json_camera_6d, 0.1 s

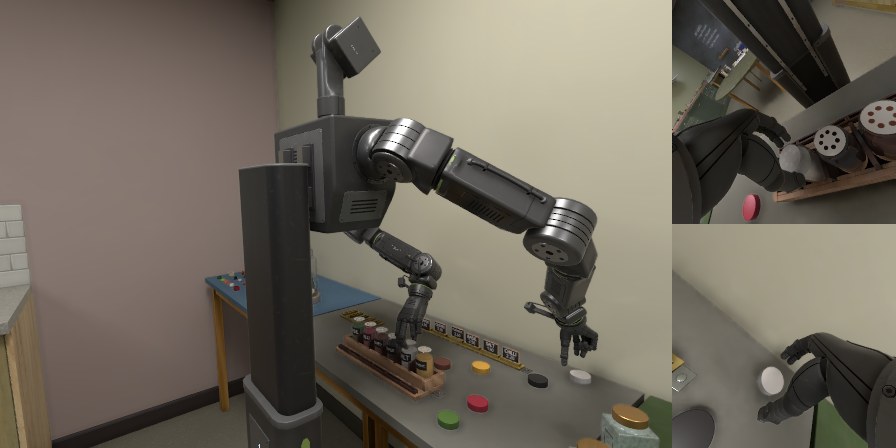R 600 337 928, 2 99 11, 83 -8 55, 68, tips 13 -1 105, 20 79 106, 6 80 105, -8 34 55, -17 32 51. L 191 308 966, 7 99 8, 63 -11 77, 44, tips 13 -9 105, 20 -66 105, 6 -65 106, -8 -34 51, -16 -29 52. Base. Camera 1341, -3 -99 -11
{"right": {"position": [0.600, 0.337, 0.928], "rotation": [-0.555, -0.083, 0.827, 0.831, -0.082, 0.550], "gripper": 0.068, "thumb": [0.013, -0.001, 0.105], "index": [0.020, 0.079, 0.106], "middle": [0.006, 0.080, 0.105], "ring": [-0.008, 0.034, 0.055], "little": [-0.017, 0.032, 0.051]}, "left": {"position": [0.191, 0.308, 0.966], "rotation": [-0.770, -0.003, 0.638, 0.634, -0.108, 0.766], "gripper": 0.044, "thumb": [0.013, -0.009, 0.105], "index": [0.020, -0.066, 0.105], "middle": [0.006, -0.065, 0.106], "ring": [-0.008, -0.034, 0.051], "little": [-0.016, -0.029, 0.052]}, "base": [0.000, 0.000, 0.000]}

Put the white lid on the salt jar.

{"right": {"position": [0.626, 0.363, 0.934], "rotation": [-0.552, -0.079, 0.830, 0.833, -0.093, 0.545], "gripper": 0.069, "thumb": [0.013, -0.001, 0.105], "index": [0.020, 0.079, 0.106], "middle": [0.006, 0.080, 0.105], "ring": [-0.008, 0.034, 0.055], "little": [-0.017, 0.031, 0.052]}, "left": {"position": [0.199, 0.289, 0.989], "rotation": [-0.869, 0.015, 0.495, 0.490, -0.113, 0.864], "gripper": 0.046, "thumb": [0.013, -0.010, 0.105], "index": [0.020, -0.067, 0.105], "middle": [0.006, -0.069, 0.105], "ring": [-0.008, -0.034, 0.053], "little": [-0.017, -0.031, 0.051]}, "base": [0.000, 0.000, 0.000]}
